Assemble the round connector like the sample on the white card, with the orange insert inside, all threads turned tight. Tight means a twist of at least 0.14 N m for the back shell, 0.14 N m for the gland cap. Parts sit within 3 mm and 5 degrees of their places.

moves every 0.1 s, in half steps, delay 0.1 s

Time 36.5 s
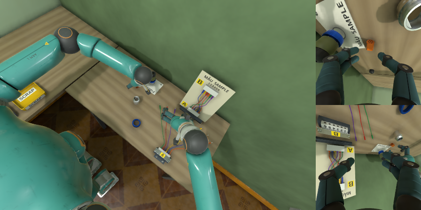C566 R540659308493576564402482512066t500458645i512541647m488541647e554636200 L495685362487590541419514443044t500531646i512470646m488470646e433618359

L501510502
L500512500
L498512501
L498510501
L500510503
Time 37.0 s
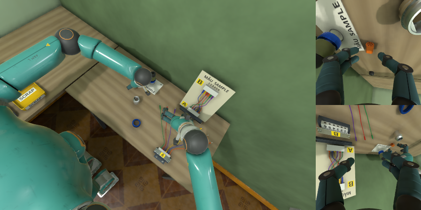C566 R540659308493576564402482512066t500458645i512541647m488541647e554636200 L495688362487590541419514443044t500531646i512470646m488470646e433619359

L500512503
L498512501
L500510500
L500510500
L500510500
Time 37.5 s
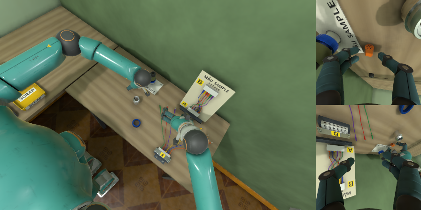C566 R540659308493576564402482512066t500458645i512541647m488541647e554636200 L495691362487590541419514443044t500531646i512470646m488470646e433621359

L500512500
L500512500
L500512500
L500500500
hold
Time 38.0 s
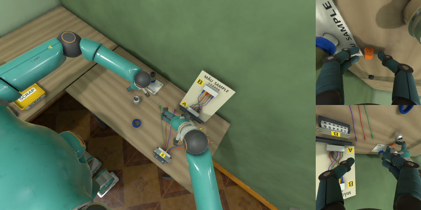C566 R540659308493576564402482512066t500458645i512541647m488541647e554636200 L495694363487590541419514443044t500531646i512470646m488470646e433622359

hold
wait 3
Lt500497499i500502500m500502500
L500500500498498501500t500495500i500505500m500504500
Lt500495500m500504500
Lt500495500i500504500m500504500
